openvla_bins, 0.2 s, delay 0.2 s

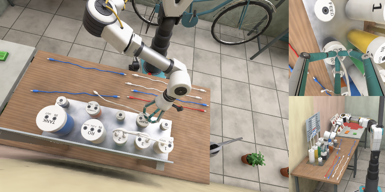R 24 115 806, -39 55 73, -68 37 -64, 6, tips 0 -7 198, 7 6 199, -9 8 199. Base. Camera 909, 13 -38 -92

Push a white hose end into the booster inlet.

130 127 122 128 128 128 0 128 125 129 132 130 129 125 130 129 128 128 128
